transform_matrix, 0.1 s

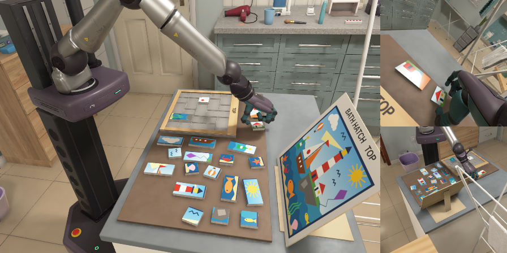R 633 283 27, -1 0 -100, 82 58 0, 37, tips 15 11 113, 15 83 114, 6 44 74, -10 40 66, -21 39 60. Camera 883 -477 579, -48 66 -58, 83 55 -5
matrix: -0.576 0.817 -0.007 0.633 0.817 0.576 0.002 0.283 0.005 -0.004 -1.000 0.027; gripper: 0.037; thumb: 0.015 0.011 0.113; index: 0.015 0.083 0.114; middle: 0.006 0.044 0.074; ring: -0.010 0.040 0.066; little: -0.021 0.039 0.060

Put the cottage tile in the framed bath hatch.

matrix: -0.570 0.822 0.002 0.634 0.822 0.570 -0.002 0.284 -0.003 0.000 -1.000 0.027
